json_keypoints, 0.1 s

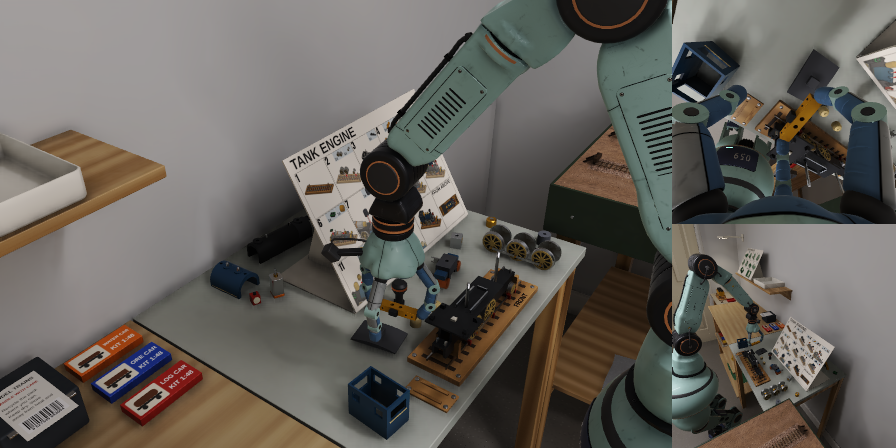R 357 -77 101, 1 0 -100, -23 -97 0, 84, tips 0 -54 147, 42 22 147, -42 23 147. Base. Camera 212 699 744, 24 -82 -52, -96 -26 -3
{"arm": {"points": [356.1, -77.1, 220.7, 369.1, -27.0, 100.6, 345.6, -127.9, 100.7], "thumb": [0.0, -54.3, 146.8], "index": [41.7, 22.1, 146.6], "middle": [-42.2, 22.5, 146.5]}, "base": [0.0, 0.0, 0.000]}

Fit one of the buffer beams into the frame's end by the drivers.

{"arm": {"points": [307.6, -69.1, 231.7, 321.6, -26.9, 111.7, 293.3, -111.1, 111.7], "thumb": [0.0, -54.4, 146.8], "index": [34.4, 20.7, 145.8], "middle": [-35.0, 21.1, 145.8]}, "base": [-0.1, 0.3, 0.000]}
